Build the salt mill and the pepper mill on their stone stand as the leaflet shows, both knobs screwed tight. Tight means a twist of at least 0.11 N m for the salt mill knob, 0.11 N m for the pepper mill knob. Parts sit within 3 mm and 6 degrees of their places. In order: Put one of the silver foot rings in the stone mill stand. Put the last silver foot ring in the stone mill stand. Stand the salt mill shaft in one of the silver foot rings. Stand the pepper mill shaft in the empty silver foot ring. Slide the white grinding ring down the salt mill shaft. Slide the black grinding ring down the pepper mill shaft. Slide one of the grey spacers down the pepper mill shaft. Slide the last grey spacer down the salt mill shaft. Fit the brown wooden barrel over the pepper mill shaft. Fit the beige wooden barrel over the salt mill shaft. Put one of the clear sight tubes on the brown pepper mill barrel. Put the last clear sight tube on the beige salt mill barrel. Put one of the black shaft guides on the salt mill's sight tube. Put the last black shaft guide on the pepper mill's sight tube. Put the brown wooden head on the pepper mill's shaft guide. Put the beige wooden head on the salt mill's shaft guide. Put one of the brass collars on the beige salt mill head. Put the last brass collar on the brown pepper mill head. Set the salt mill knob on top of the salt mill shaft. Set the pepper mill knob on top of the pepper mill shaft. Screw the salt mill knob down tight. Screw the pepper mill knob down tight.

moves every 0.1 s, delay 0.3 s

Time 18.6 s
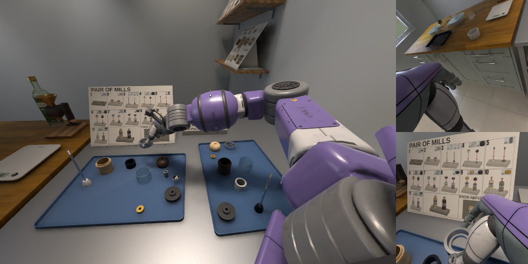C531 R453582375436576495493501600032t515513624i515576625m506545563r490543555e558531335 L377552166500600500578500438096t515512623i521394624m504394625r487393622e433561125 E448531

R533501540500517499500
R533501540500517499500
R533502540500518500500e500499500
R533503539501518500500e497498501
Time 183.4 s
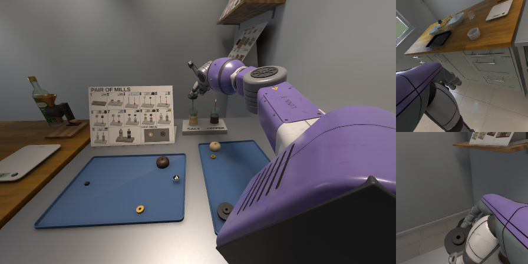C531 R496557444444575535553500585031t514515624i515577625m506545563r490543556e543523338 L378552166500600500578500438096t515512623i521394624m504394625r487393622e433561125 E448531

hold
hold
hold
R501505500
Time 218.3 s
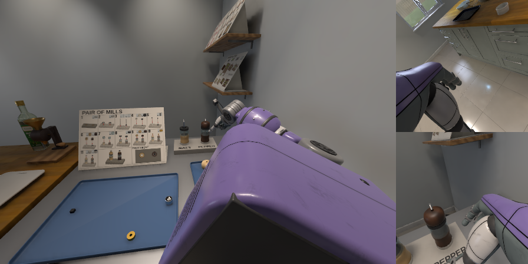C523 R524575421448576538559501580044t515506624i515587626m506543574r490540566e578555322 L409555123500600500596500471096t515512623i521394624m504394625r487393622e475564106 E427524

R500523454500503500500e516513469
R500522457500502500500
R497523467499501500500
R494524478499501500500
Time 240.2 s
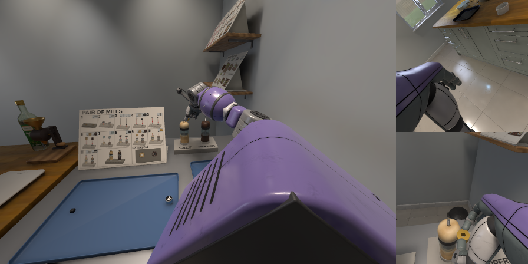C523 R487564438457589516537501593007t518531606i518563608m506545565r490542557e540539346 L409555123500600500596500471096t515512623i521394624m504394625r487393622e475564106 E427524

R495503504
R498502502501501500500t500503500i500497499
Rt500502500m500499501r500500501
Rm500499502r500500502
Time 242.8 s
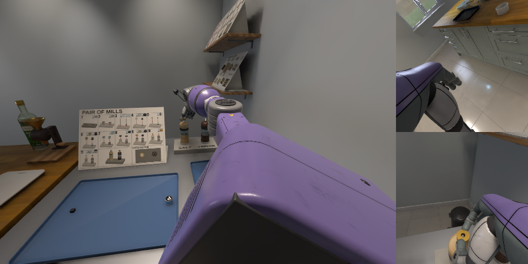C523 R481569448454588515540505592007t518531607i518563608m506544567r490542560e521532348 L409555123500600500596500471096t515512623i521394624m504394625r487393622e475564106 E427524

hold
hold
Ri500498499m500500501
Rt500501500i500499500m500500501
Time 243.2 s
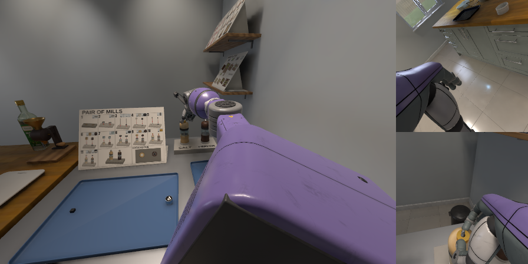C523 R481572448454588515540505592007t518531607i518563608m506544567r490542560e522533348 L409555123500600500596500471096t515512623i521394624m504394625r487393622e475564106 E427524

Rt500499500i500501500m500500499
Rt500498500m500500499
Rt500498500i500502500
R501499500t500497500i500503500
R503495499t499495500i499506500m500500501r500500501
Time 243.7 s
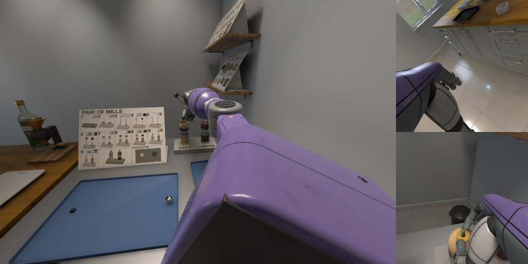C523 R481572448454588515540505592008t517530607i518563608m506544568r490542560e521533348 L409555123500600500596500471096t515512623i521394624m504394625r487393622e475564106 E427524

R505490499t499494500i499507500m500500504r500499503
R507486498i499505500m500500506r500499504
R510485497r500499504
R514488494m500500503
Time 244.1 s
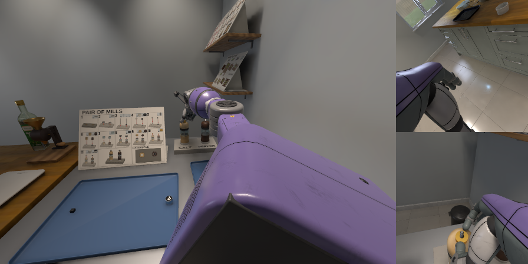C523 R482570448454588515540505592017t517524607i517569608m506544568r490542561e523533348 L409555123500600500596500471096t515512623i521394624m504394625r487393622e475564106 E427524

R518493491499499500500m500500502
R525499483499498500500t500500499r500500501
R530504473500497500500e552530490
R529511463501496500500e557535483
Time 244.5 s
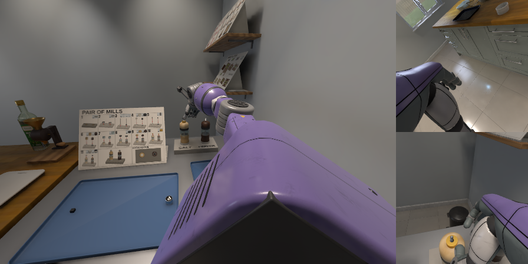C523 R488565445454588514539506592020t517522607i517572608m506544573r490541565e531534347 L409555123500600500596500471096t515512623i521394624m504394625r487393622e475564106 E427524

R525516456501494500500e554534477
R523520452500492499500e549532473
R520520453500492499500e542527471
R520522452500492499500e540525467
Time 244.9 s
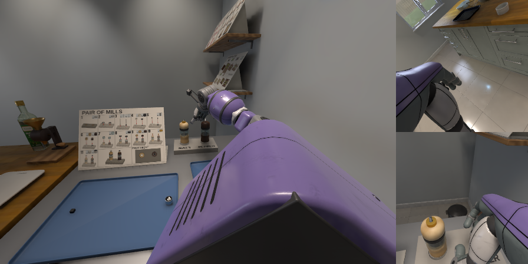C523 R500569431454588513534504594020t517522606i517572608m506544574r490541566e554547340 L409555123500600500596500471096t515512623i521394624m504394625r487393622e475564106 E427524

R520522452500492500500
R520521453499491500500
R520522453499491499500
R519522454500492499500
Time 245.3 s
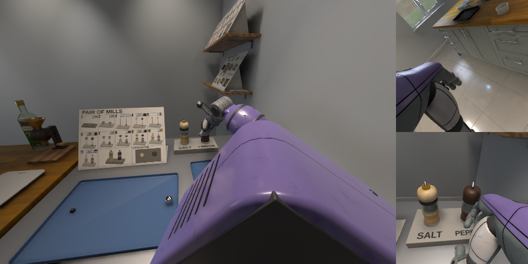C523 R508578410454588510524502597020t517522606i517572608m506544574r490541566e572559326 L409555123500600500596500471096t515512623i521394624m504394625r487393622e475564106 E427524

R519522454500493499500e525514456
R514524459500494500500
R508526468499495500500
R500526480499497500500
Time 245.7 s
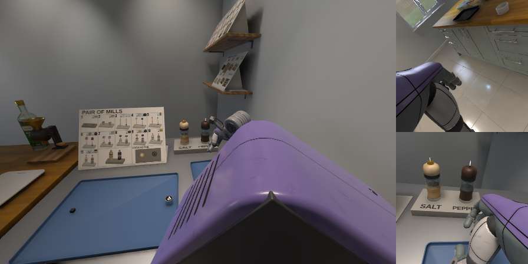C523 R517587390454589506513500599020t517522606i517572608m506544574r490541566e583568308 L409554123500600500596500471096t515512623i521394624m504394625r487393622e475564106 E427524

R495523489
R494517495
R496511499
R498505500500499500500
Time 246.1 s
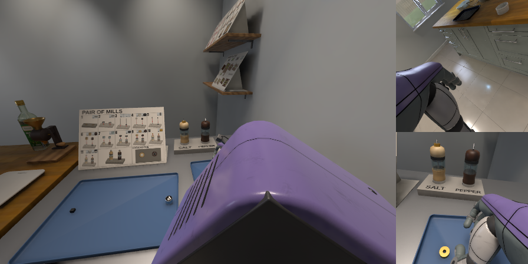C523 R518597380454589504509500600020t517522606i517572608m506544574r490541566e586573298 L409554123500600500596500471096t515512623i521394624m504394625r487393622e475564106 E427524

hold
hold
hold
R498505501t500501500i500498499
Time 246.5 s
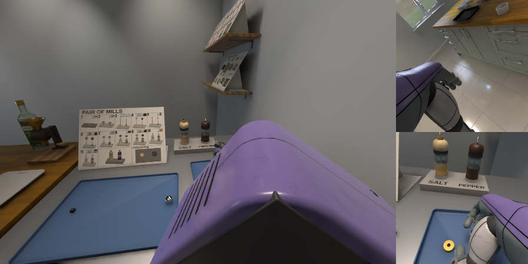C523 R517600380454589503508500600020t517522606i517572608m506544574r490541566e586574298 L409554123500600500596500471096t515512623i521394624m504394625r487393622e475564106 E427524

R495510501t501504499i501496498m500500497r500500498
R491518502500501500500t500501500i500498500m499500500r500499500
R489523502i500501500m500500501
R488523501i500502501r500500501
R490519501
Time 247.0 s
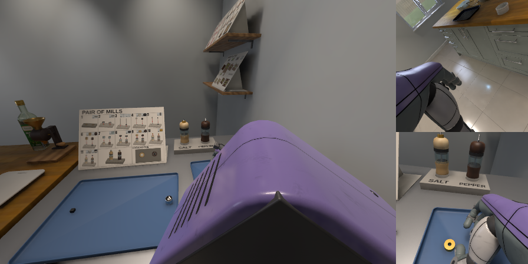C523 R516602380454589503508501600018t517523606i517570607m506544574r490541565e585575298 L409554123500600500596500471096t515512623i521394624m504394625r487393622e475564106 E427524

R493513501
R497508500
R499503500
R500501500
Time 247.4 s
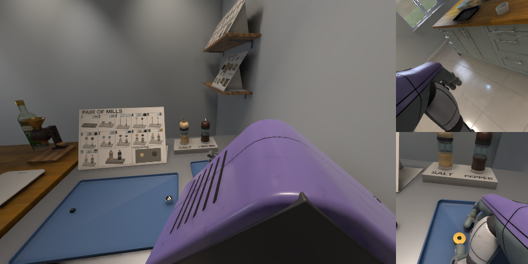C523 R511612381454589504509501600019t517523606i517571608m506544574r490540566e581580299 L409554123500600500596500471096t515512623i521394624m504394625r487393622e475564106 E427524

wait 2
Rt501505500i500495500
Rt501511500i501489500
Rt500502500i500498500m500500499
Rt500501499i500499499m500500497r500500498
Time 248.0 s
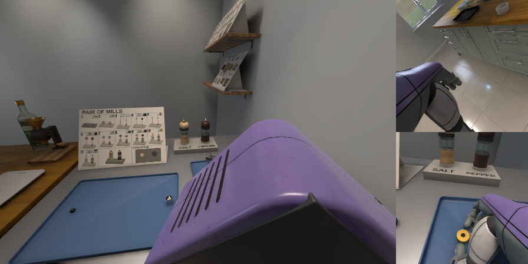C523 R510613381454589504509501600018t517524606i517570608m506544574r490540566e581580299 L409554123500600500596500471096t515512623i521394624m504394625r487393622e475564106 E427524

Rt500500499i500500499r500500497
Rm500500497r500500497
Ri500499500m500500497r500500497
Rt500502501i500498501m500500503r500500503
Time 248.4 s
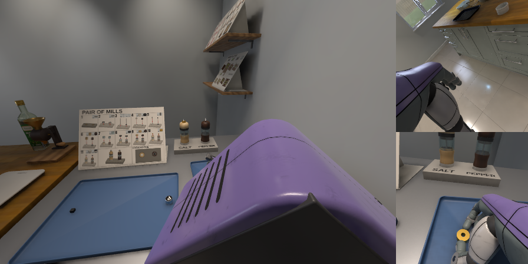C523 R510613381454589504509501600011t517528606i517566607m506544573r490540565e581580299 L409554123500600500596500471096t515512623i521394624m504394625r487393622e475564106 E427524

Rt500504501i500496501
Rt500501501
R500499500t500499500i500500499m500500501r500500501
R502496500t500499499i500501499m500500498r500500498
R504493500t500499499i500502499
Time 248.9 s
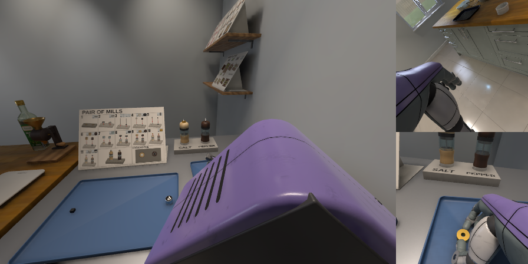C523 R510613381454589504509500600007t517531607i518563608m506543574r490540565e581580299 L409554123500600500596500471096t515512623i521394624m504394625r487393622e475564106 E427524

R504492499t500499500i500502500m500500498r500500498
R502495499t500496500i500505500
R499501500t499494501i499506500m500500501r500500501
R496507501m500500502r500500502
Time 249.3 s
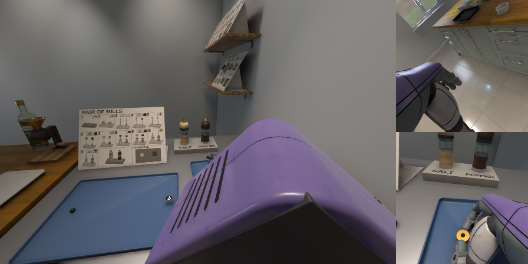C523 R511611381454589504509500600009t517529606i518564608m506543572r490540564e582579299 L409554123500600500596500471096t515512623i521394624m504394625r487393622e475564106 E427524

R495508501t500497500
R497506501
R499503500
hold
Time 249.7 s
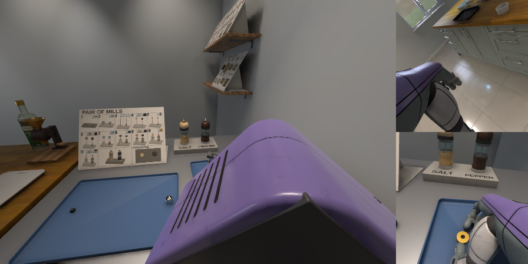C523 R511612381454589504509501600018t516524607i517570608m506543573r490540565e581580299 L409554123500600500596500471096t515512623i521394624m504394625r487393622e475564106 E427524

hold
Rt500501500i500499500
Rt501507500i501493500
Rt500510500i501491500
Rt500502499i500498499m500500499r500500499
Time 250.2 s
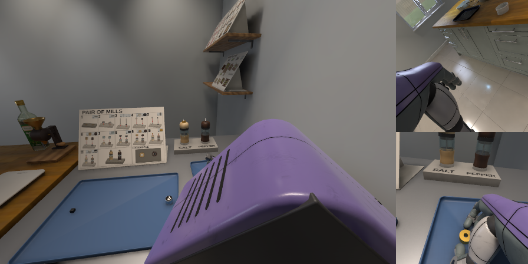C523 R510613381454589504509500600019t517523606i517571608m506543574r490540566e581581299 L409554123500600500596500471096t515512623i521394624m504394625r487393622e475564106 E427524

Rt500501499i500500499m500500497r500500497
Ri500500499
Rt500501500i500499500m500500497r500500497
Rt500499501i500501501m500500501r500500501
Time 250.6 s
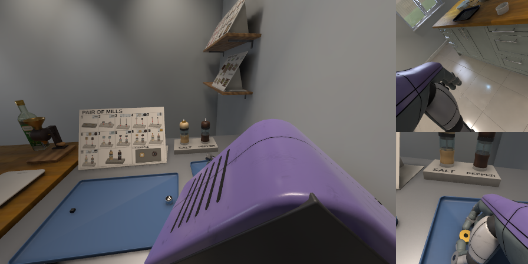C523 R510613381454589504509501600011t517529606i518566607m506543573r490540565e581581299 L409554123500600500596500471096t515512623i521394624m504394625r487393622e475564106 E427524

Rt500504501i500496501m500500504r500500503
Rr500500504
hold
Rt500500499i500499499
Rt500502498i501497498m500500498r500500498
